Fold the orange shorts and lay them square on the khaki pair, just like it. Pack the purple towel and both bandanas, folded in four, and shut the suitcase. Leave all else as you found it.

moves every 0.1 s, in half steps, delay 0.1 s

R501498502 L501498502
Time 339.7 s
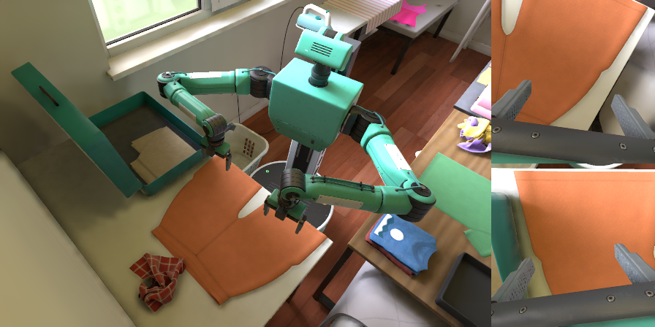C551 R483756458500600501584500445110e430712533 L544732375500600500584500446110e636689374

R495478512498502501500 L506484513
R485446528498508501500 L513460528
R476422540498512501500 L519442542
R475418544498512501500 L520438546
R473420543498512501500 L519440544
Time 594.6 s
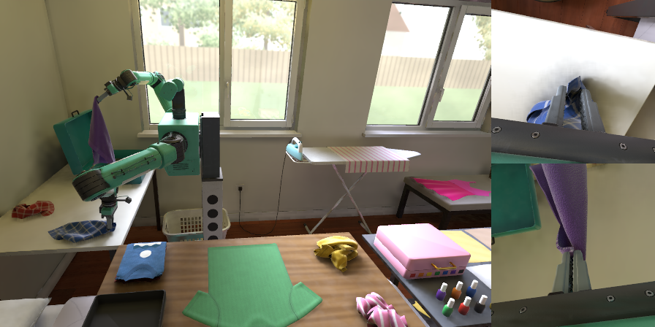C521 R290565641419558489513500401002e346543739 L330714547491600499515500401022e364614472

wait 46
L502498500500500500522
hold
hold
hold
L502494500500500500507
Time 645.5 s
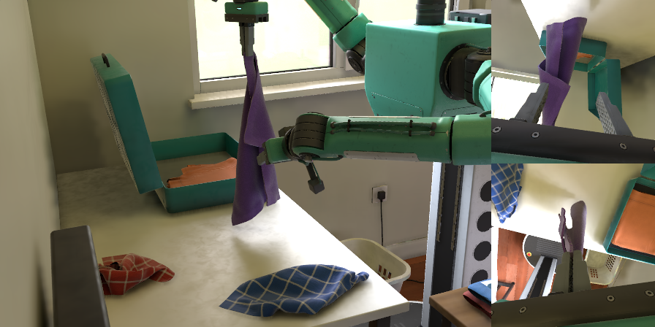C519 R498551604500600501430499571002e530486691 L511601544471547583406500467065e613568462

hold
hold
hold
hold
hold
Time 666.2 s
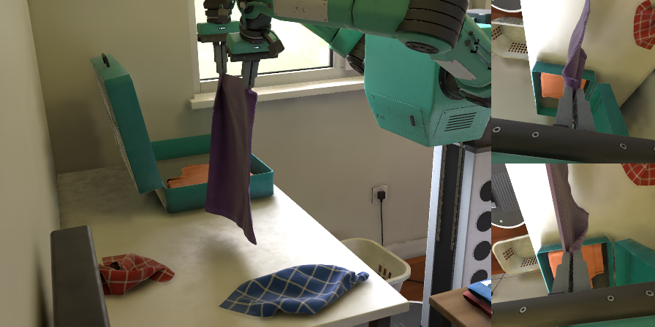C519 R481564616500600500406500467002e515506703 L497563569486591540406500467003e577522489

hold
hold
hold
hold
hold
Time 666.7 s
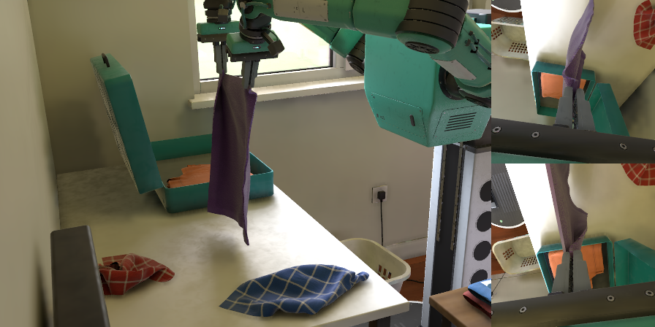C519 R481564616500600500406500467002e515506703 L497563569486591540406500467003e577522489

hold
hold
hold
hold
R475500493498500504500 L476502490497498503500e486498513
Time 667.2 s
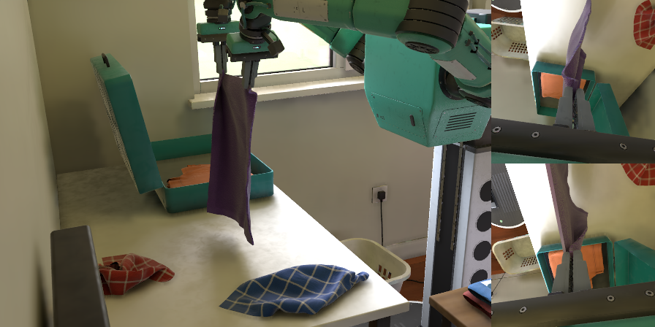C519 R481564616500600500406500467002e515506703 L497563569486591540406500467003e577522489

R448504484499500508500 L448506480494498504500e475500522
R433508480499502508500 L432508475493498506500e467506527
R431508479499502508500 L433510473493498506500e467508527
R433506478498500510500 L435508474493496506500
R439508480498500510500 L440508477492496508500
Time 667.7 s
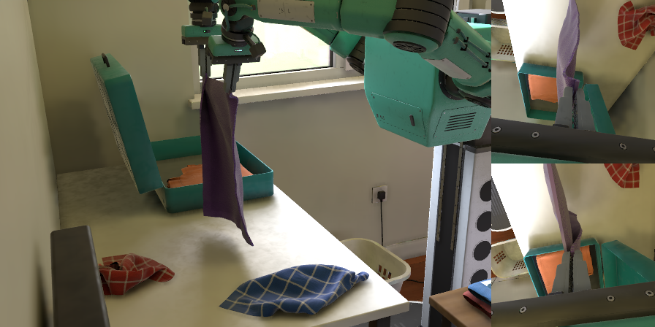C519 R468565612496600498406496467002e512508697 L485565564482592536406495465003e572522494

R458520486498500510500 L460522483492498508500
R478536495499500508500 L479538489495498507500
R490544498499500508500 L490548493498498506500e493520495
R496546500499500508500 L497546497499498508500e497518492
R515540506 L516540503e506514487
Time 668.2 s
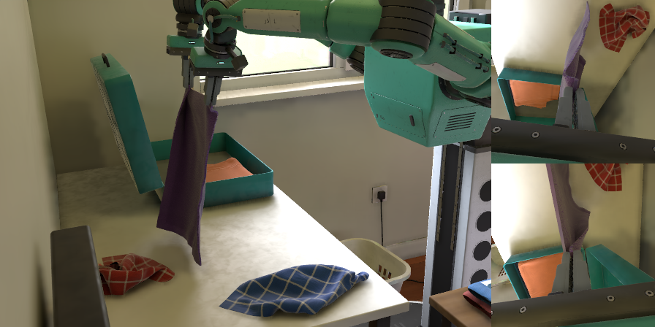C519 R458572609489599496406489467002e509512693 L475572561477592530408489463003e568525496

R536534513e503502519 L537536510e512510483
R547528518e506498522 L546530513
R549528519e505500524 L550530515500500500500
R549530519e504504521 L549532512
R549532519 L550534515
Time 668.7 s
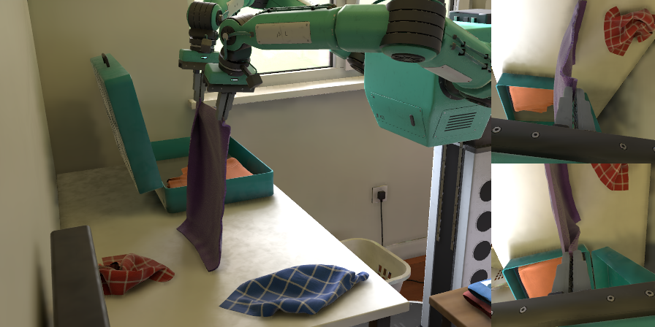C519 R466582611487599495407486467002e510513699 L482581563474592530408486462003e571526492

R552538520 L556540517
R560542523 L562544518
R564546523 L566548520e513508484
R564546523 L566546520e514502487
R564548523 L566546520e511504490
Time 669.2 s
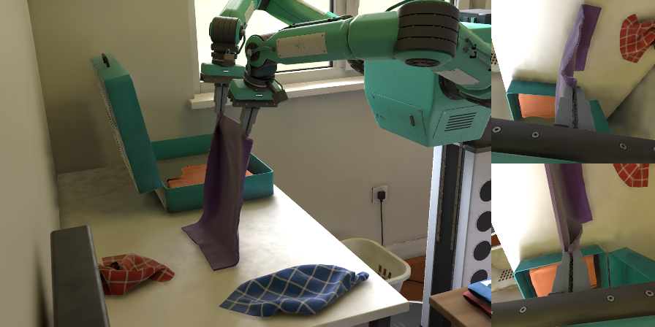C519 R479592616487599495407486467002e511514706 L496592568474592530408487462003e576528487

R564546523 L564546519e509508489
R560542523501500498500 L562544518501502498500e504512491
R558540523502500496500 L560542517502502496500e503510493
R556540522502502494500 L558540516502502496500
R555540519e487534514 L558540516502502496500
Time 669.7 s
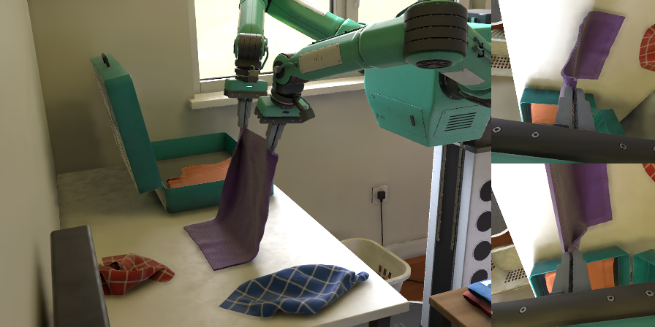C519 R493603621488599495407487467002e512516710 L510603573475592530408487463003e578528485

R557538520503500497500 L558540516502502494500
R554540521504500495500 L556540517501502494500
R544542519504500491500 L546542513501504492500
R531546513505500489500 L535546509502506490500
R524548510505500489500 L527548507505506489500e487528499
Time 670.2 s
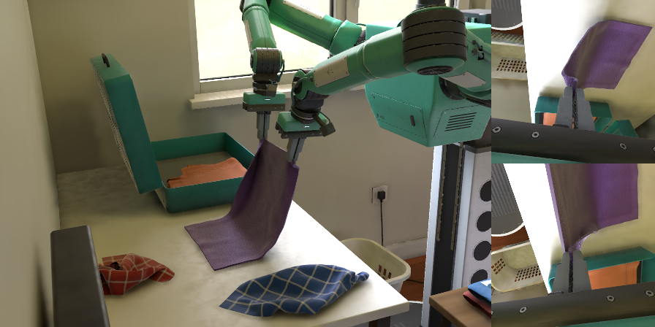C519 R507615626493600497406492467002e509523713 L524614578480593532407492464003e577531484

R523544508504500491500 L524546506505504489500e487528501
R517528507503500493500 L518528503
hold
R505500504 L506500501500502500500
hold
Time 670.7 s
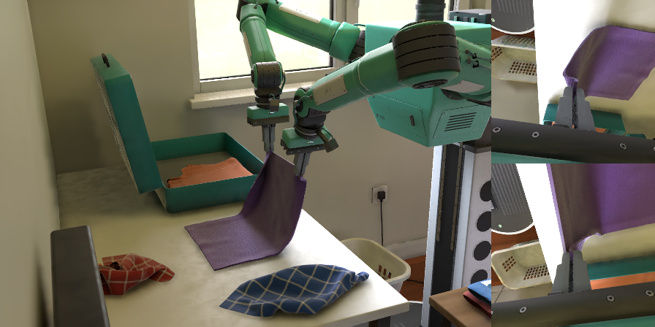C519 R511623627500600499406500467002e507527711 L528623579487593535406499466003e575536484

hold
hold
hold
hold
hold
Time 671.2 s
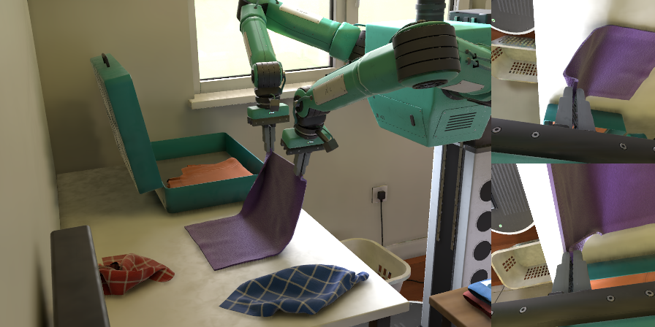C519 R511623627500600499406500467002e507528711 L528623579487593535406499467003e575537485

hold
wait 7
R502498501502538501500e494522504
R502498501502574501500
R501500503502590501500
R501498503500592500500
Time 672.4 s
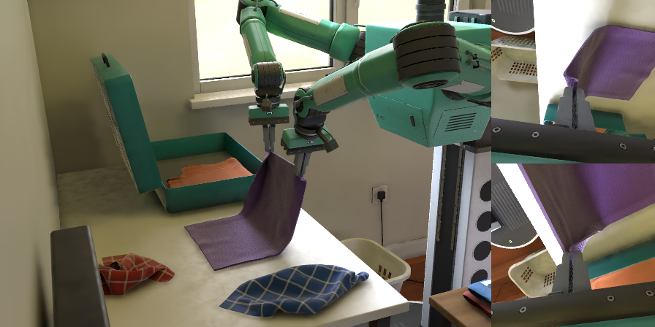C519 R511623627500600500400500499002e506530712 L528623579487593535406499467003e575537484

R504498502500592500500e500494496
R504498502500592500500
R503498499500592500500e499490491
R503498499500592500500
R502498501500592500500
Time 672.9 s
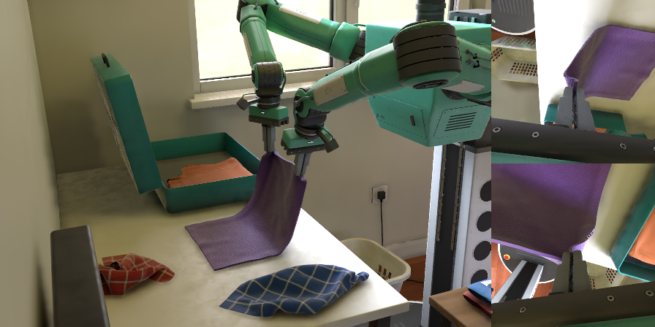C519 R511623628500600500432500573002e506529712 L528623579487593535406499467003e575537484

R502498501501592498500e496516505
R502498501501592498500
R502498501500592500500
R503498499500592500500
R503498499500592500500
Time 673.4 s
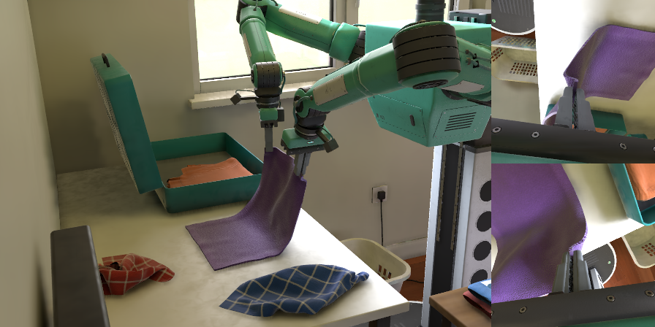C519 R511623628500600500499500600002e506530712 L528623579487593535406499467003e575537484

R503498499500590500500
R502498501500592500500e501490492
R502498501500592500500
R502498501500586500500
R503500499500554500500
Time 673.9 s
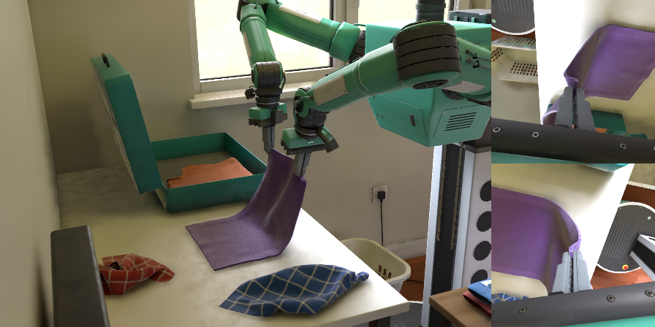C519 R511623628500600500573500568002e507528711 L528623579487593535406499467003e575537484

R503498499500520500500
R502498501500504500500
hold
hold
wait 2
R498500499 L501500498
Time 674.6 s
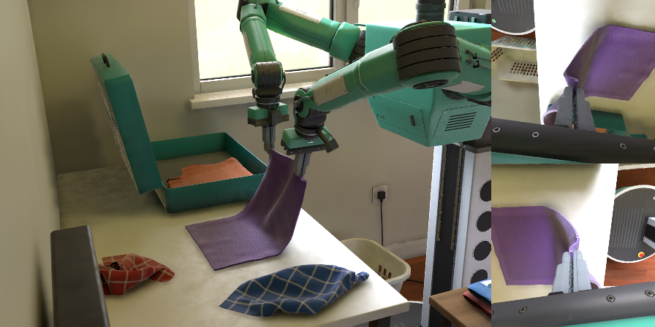C519 R511623628500600500587500549002e507528711 L528623579487593535406499467003e575537484

R478506501501502498500 L489506491502498496500
R455514503502504494500e493512495 L475514483503496493500
R444518504503506493500 L466518479503496493500
R443518501502506494500 L463518480503496493500
R450520496502504494500 L462520482501496492500
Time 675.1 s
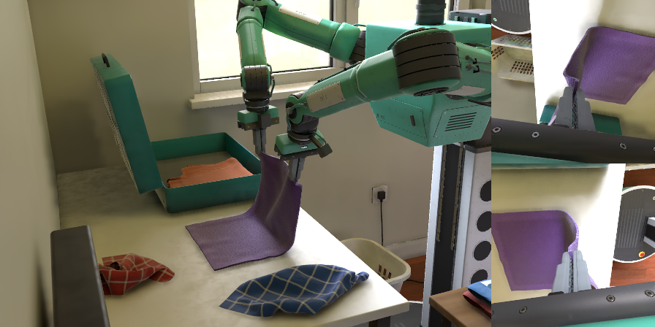C519 R503626628504600501588496547002e506530711 L523626576490593536406504465003e575540483

R455522489502502494500 L461522483499498491500
R459526484502500494500 L459526484499500493500e477526514
R457526484502500494500 L457526484499500493500e476526516
R457526484503500493500 L458526482499500491500e475528518
R457526484503500493500 L459526484499500491500e475532518
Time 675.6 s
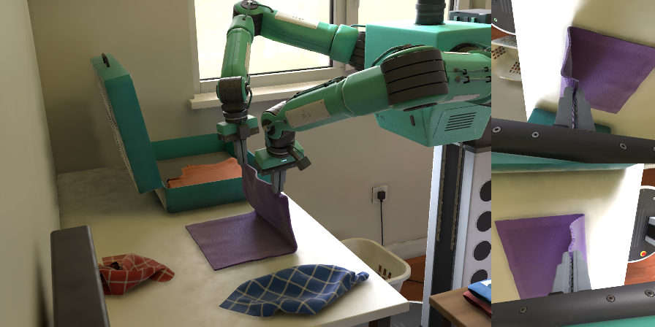C519 R491633625510599503589490545002e502536705 L512633571497593536407511464003e570547486

R457530484503500493500 L457530484499500491500e474534519
R457534484503500493500 L457536484498502490500e469538526
R459538484501502492500 L457538484498502490500e468538530
R458538482501502492500 L459538484498500490500e469536530
R458538482504500491500 L459536484498500490500e468538534
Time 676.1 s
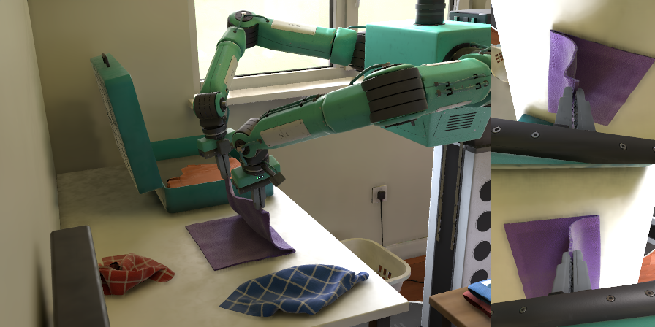C519 R479641621517598506587482545002e497544696 L501642567506593535408519465003e563556491

R460538483504500491500 L460538483496502489500e466540538
R463536484503500493500 L463538484496502489500e467540542
R468538488503500493500 L469538487498502490500e469538541
R468538488503500493500 L468536488498502490500
R468536488503500493500 L469538487496500489500
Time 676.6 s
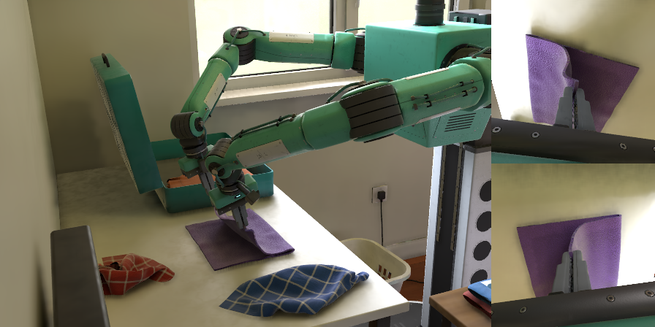C519 R468652617525596509586473544002e494555684 L490652563516593533410527465003e555565500

R468538488504500491500 L469540487496500489500
R468538488504500491500 L468538488498502490500
R472540488502500494500 L472540490497502492500
R475542487502500496500 L474542489496502494500
R475542487502500496500 L475542487498502495500
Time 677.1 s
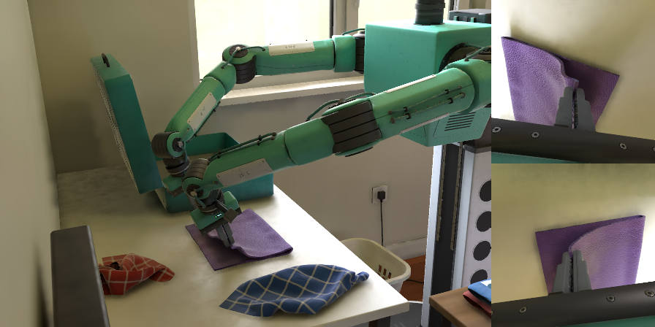C519 R460662614533594511583466543002e494567672 L482661560524592531413535466003e549576513

R477538488502500496500 L479540489498502495500
R486524492 L487526494
hold
L503496499
hold
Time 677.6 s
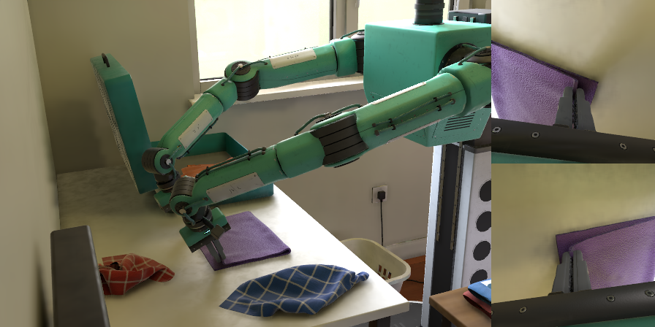C519 R454671611535593512582463543002e496577662 L476671557529591529414538466003e545584524

R504498502
hold
R502498501501500498513 L502498501500500500512
hold
R503496499501498498516 L503498499500500500526
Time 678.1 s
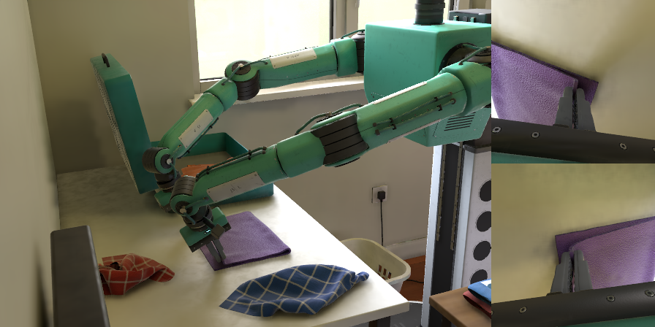C519 R454671611535593512582463543015e496577662 L476671557529591528414538466005e545584524

L501498498
R496492498 L496492498499500502500
R488482497500500504500 L491480496498500504500
R485472496499500506505 L485472494498500504504
R483468493498500506500 L483468493498500504500
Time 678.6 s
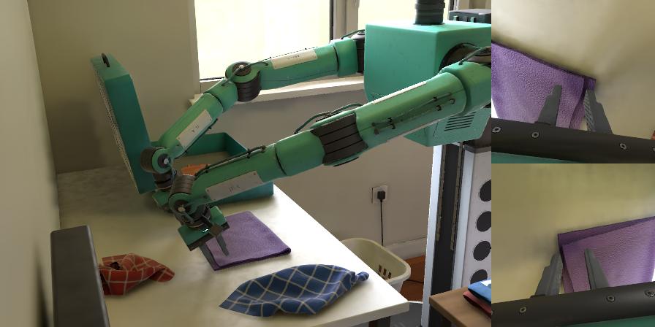C519 R453669611535593513582463544031e496577660 L475669557528592528413537466031e545583524

R490462498498500506500 L491462496497500507503e495472496
R502450505497500512500 L503450499495500511500e503450467
R514440513496500515505 L516440503492500514503
R519436512494500515500 L521438507492500514500
R517436512494500515503 L519438506492500514503
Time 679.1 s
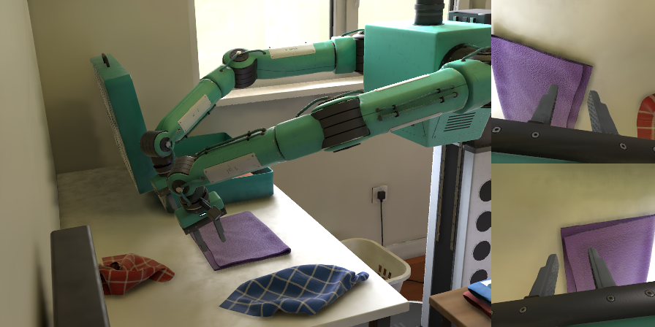C519 R451659611527596510585471545041e494566668 L473659556521595524411529465041e546573518

R515438511494500515500 L516438503492502514500e513444469
R513452510495500511500 L513452501493502510500
R508476506 L508474501498500506500
hold
R501500498
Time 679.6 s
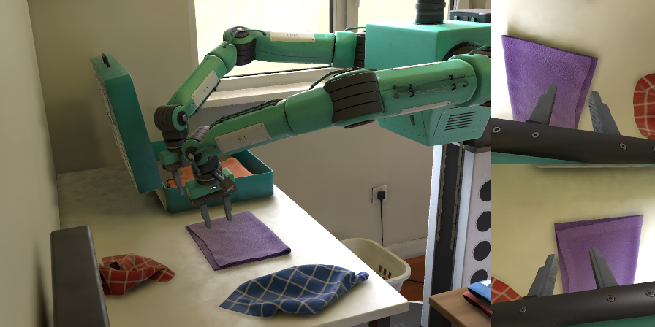C519 R454646613517598506587483546044e494553680 L477646557511598518408517464044e549560509

hold
hold
hold
R503494499 L504496502
hold
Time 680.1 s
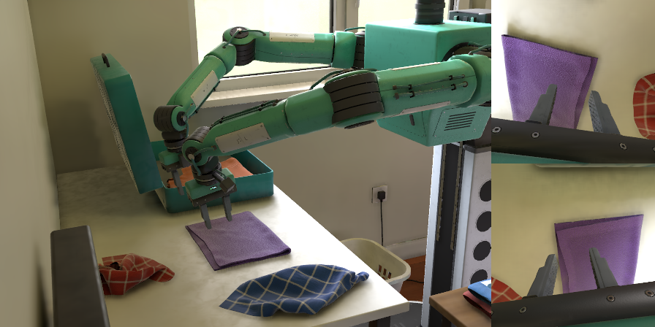C519 R454646613517598506587482546044e494553680 L476646557511598519408517464044e550560509

hold
hold
R512476518499486502503 L506492511496488500500
R519454537496472505500 L508488523493478501500
R521442548495466507500 L510482528490472502500e494474515
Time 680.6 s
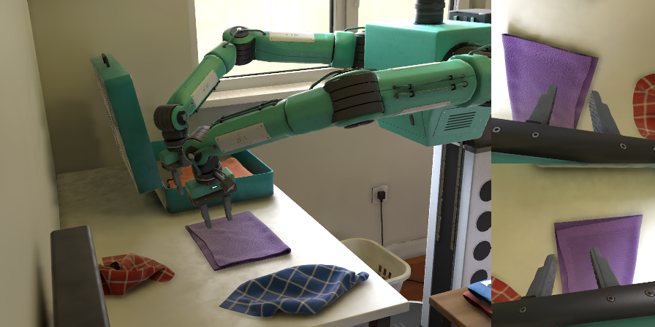C519 R455645614517598506585482549047e494552682 L477646558511598518410517461044e549559509

R522444549495464507500e514460554 L510482528490472502500e490474518
R522444544496464505500 L509484525490470502500e492476518
R521444542496464505504 L509486525493470501500e492480518
R520444544496464505500 L509484525493472501500
R520444544496466505500 L510486526492472503500
